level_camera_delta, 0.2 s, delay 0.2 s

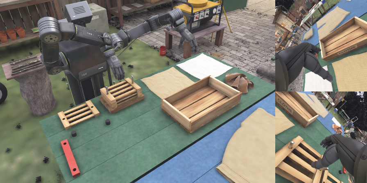R -148 672 1055, 0 100 0, 55 0 -83, 62, tips 13 2 104, 18 76 105, 3 76 105, -10 77 102, -23 77 91. L 248 607 1187, -1 100 0, -75 0 66, 81, tips 13 10 103, 18 -89 104, 3 -90 105, -11 -90 102, -24 -88 86. Base. Camera 858, -4 60 80, 100 6 0

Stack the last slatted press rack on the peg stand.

R501494499t500500500i500500500m500500500r500500500l500500500 L500500500 B500500500
